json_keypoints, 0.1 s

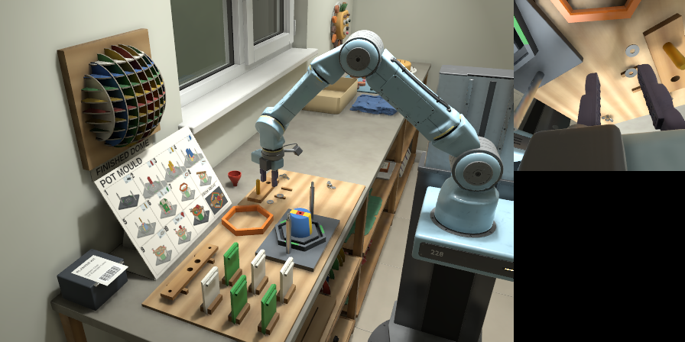R 103 -546 120, -1 1 -100, -36 -93 0, 37. Base. Camera 1232 -65 784, -80 -38 -45, -42 91 -2
{"arm": {"points": [104.2, -547.0, 239.6, 113.2, -519.7, 119.7, 92.7, -573.0, 119.6]}, "base": [0.0, 0.0, 0.000]}

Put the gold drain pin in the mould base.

{"arm": {"points": [68.2, -589.7, 229.2, 77.5, -569.5, 109.3, 58.0, -609.0, 109.2]}, "base": [-0.1, 0.0, 0.000]}
